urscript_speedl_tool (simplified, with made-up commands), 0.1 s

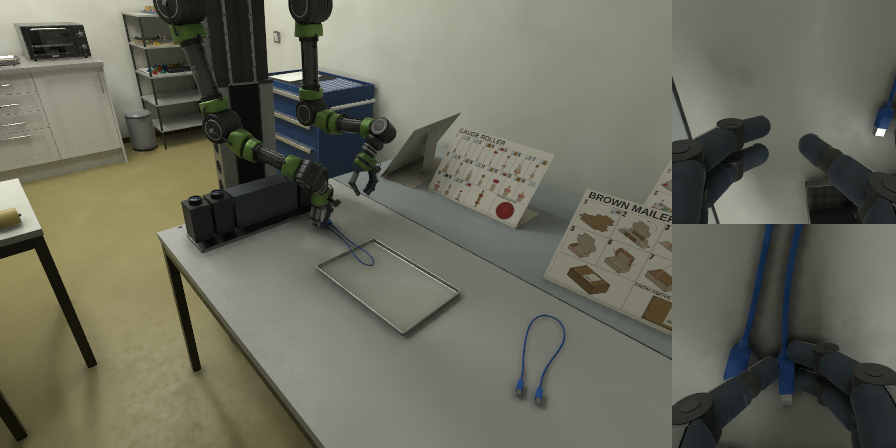R -29 742 1245, 2 100 3, -64 3 -77, 5, tips 0 -11 145, 12 11 146, -12 12 146. L 118 648 1329, 0 100 -1, -88 0 -47, 21, tips 0 20 145, 12 -19 147, -12 -18 146. Base. Camera 1479, 1 51 86, 100 -3 0

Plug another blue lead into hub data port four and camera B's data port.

right: speedl(in_tool([-0.008, 0.077, -0.023, 0.00, -0.01, -0.17]), a=5)
right: rq_move(255)
right: set_thumb([0.000, 0.000, 0.000])
right: set_index([0.000, 0.000, 0.000])
right: set_middle([0.000, 0.000, 0.000])
left: speedl(in_tool([-0.003, 0.138, 0.033, 0.00, 0.00, 0.00]), a=5)
left: rq_move(212)
left: set_thumb([0.000, 0.000, 0.000])
left: set_index([0.000, 0.000, 0.000])
left: set_middle([0.000, 0.000, 0.000])
set_base([0.000, 0.000, 0.00])
